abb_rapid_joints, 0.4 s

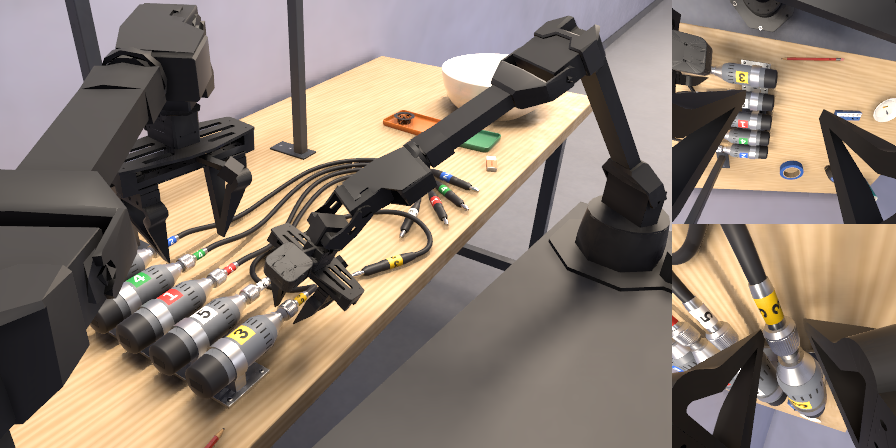R joints 61 34 86 -16 35 -24, 361 10 48, 35 30 -89, -92 -6 -39, 36. L joints 51 4 80 -2 98 50, 303 186 284, 1 4 -100, 0 100 4, 66. Camera -145 470 613, 57 -63 -53, -75 -66 0
T_ROB_R: MoveAbsJ [61.3,33.7,86.0,-16.5,35.3,-24.2], vmax, fine, tool0;
T_ROB_R: g_MoveTo 35.9;
T_ROB_L: MoveAbsJ [50.5,4.0,79.7,-2.0,97.7,50.3], vmax, fine, tool0;
T_ROB_L: g_MoveTo 66.0;

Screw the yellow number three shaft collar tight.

T_ROB_R: MoveAbsJ [67.6,32.9,96.9,-68.8,30.4,24.1], vmax, fine, tool0;
T_ROB_R: g_MoveTo 35.8;
